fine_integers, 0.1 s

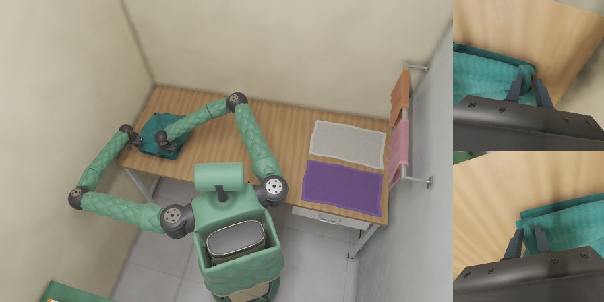R 696 223 897, 12 -8 -99, 54 84 0, 26. L 819 424 897, 12 -8 -99, 54 84 0, 27. Base. Camera -567 40 2698, 54 -7 -84, -28 -96 -10
69600,22321,89691,8475,28836,-621,2624,81898,42387,89735,8460,28840,-658,2657,0,0,0

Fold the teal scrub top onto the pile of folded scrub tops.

69478,22063,90128,8494,28883,-526,4523,81987,42587,90133,8479,28884,-563,3857,-7,-1,0
